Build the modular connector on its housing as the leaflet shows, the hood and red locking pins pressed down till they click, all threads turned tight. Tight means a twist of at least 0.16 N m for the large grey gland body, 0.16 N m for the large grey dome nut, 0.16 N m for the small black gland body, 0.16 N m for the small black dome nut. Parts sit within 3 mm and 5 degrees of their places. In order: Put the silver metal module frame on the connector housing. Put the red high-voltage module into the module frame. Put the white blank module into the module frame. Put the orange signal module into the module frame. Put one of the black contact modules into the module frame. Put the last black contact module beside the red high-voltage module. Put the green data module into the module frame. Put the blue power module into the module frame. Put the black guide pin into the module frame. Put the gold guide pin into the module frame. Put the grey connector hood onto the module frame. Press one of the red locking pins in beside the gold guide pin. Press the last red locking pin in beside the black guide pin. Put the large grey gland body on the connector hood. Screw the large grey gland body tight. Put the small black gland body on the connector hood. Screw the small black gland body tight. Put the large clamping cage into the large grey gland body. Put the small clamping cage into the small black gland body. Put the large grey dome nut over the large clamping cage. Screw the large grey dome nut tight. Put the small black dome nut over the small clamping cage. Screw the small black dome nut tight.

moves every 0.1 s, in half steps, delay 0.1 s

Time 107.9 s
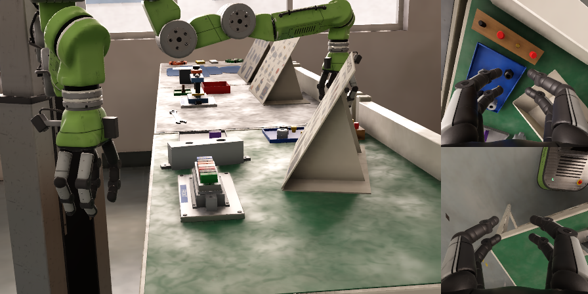C514 R445573470500600500527500596052t518466647i518534646m482534647r482467646e421530540 L586574675499600500551500414041t519529646i518471646m482472646r482528646e510512658

hold
hold
hold
hold
hold
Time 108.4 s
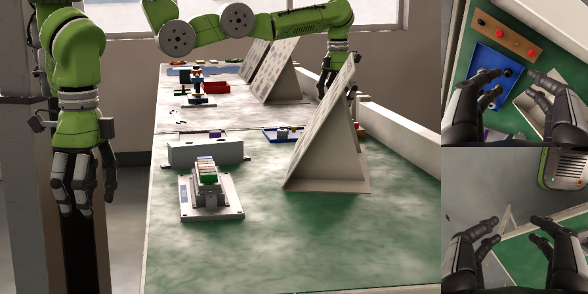C514 R445574469500600500527500596052t518466647i518534646m482534647r482467646e421530540 L585574675500600500551500414041t519529646i518471646m482472646r482528646e510512658

hold
hold
hold
L503502517500518500500t500499500i500501500m500501500r500499500
L510506536500536500500t500493500i500507500m500507500r500493500
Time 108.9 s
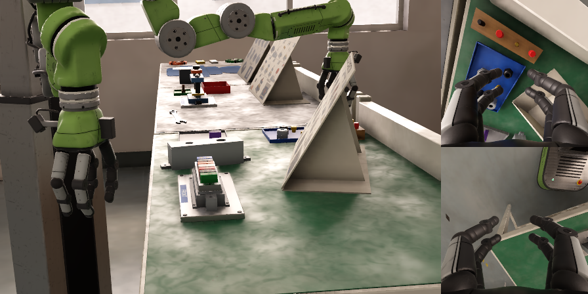C514 R445574469500600501527499596052t518466647i518534646m482534647r482467646e421530540 L585574676500600500547500412041t519529646i518472646m482472646r482528646e510512659

L514510553500552500500t500497500i500501500m500501500r500499500
L516514562500564500500t500492498i500512497m500511497r500489497
L517512567499568497500t500498500i500502500m500501500r500499500
L515512566499570497500t500497501i500503501m500503501r500497501
L515512566501568498500t500498501i500502502m500501502r500499502
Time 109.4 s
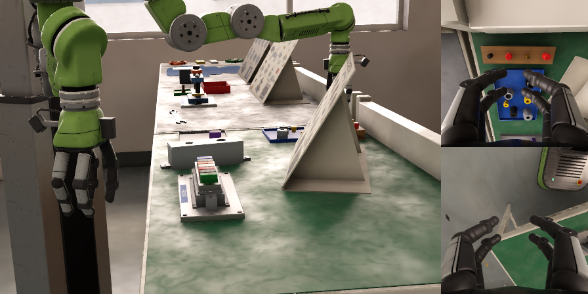C514 R445574469500600500527500596052t518466647i518534646m482534647r482467646e421530540 L590578693499600499491499400027t519521646i518479646m482478646r482522646e517513668

L515510563501566498500t500499500i500502500m500502500r500498500
L512508550501552498500t500487495i500518493m500518493r500482493
L509504533501534498500t500499500i500501500m500502500r500498500
L505500518501520498500t500495499i500508498m500507498r500493498
L499498509501510498500t500505502i500492503m500493503r500507503
